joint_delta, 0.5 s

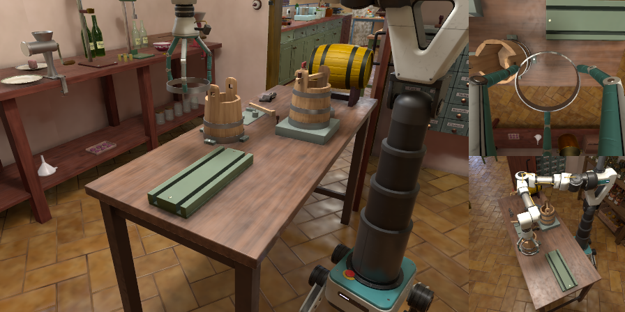R joints 70 106 -74 117 93 -84 28, 324 -613 242, 1 0 -100, 96 -28 1, 138, tips 0 -73 199, 66 40 200, -65 39 200. Torso joints 444. Base. Camera 999 262 517, -64 -63 -45, -70 71 0

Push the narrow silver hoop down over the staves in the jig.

R526701448621527534419485t500535501i452471498m548471497 T501 B500500500
